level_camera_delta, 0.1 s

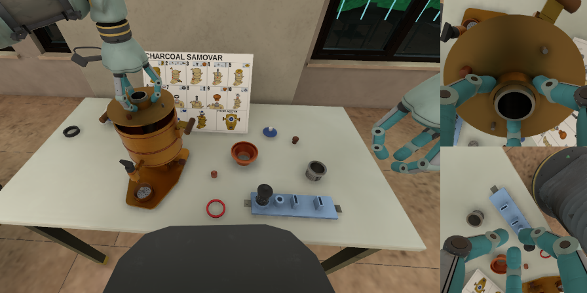R 302 263 215, 0 100 0, -92 0 -39, 15, tips 0 -16 146, 13 7 146, -13 8 146. L -211 298 437, 0 100 0, -73 0 68, 49, tips 0 33 146, 27 -16 146, -29 -16 146. Base. Camera 571, 0 74 67, 100 0 0

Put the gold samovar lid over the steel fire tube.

R500500500500500500499t500500500i500500500m500500500 L499524500500500500485t500474489i470519483m533520481 B500500500
